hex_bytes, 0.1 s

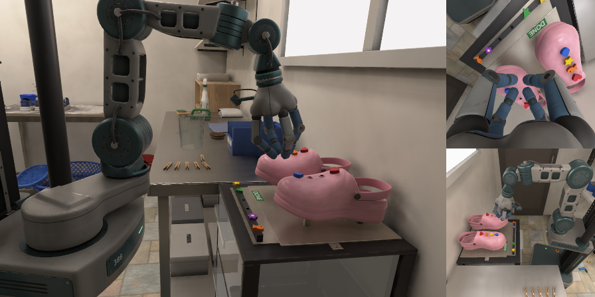R 147 191 676, 25 97 2, 94 -25 25, 20, tips 0 -21 157, 19 0 157, 0 19 157, -20 0 157. Base. Camera 366, 1 27 96, 100 -3 0

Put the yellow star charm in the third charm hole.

93E78F8107E5848702D10800800800800800800800800800800800800800800800
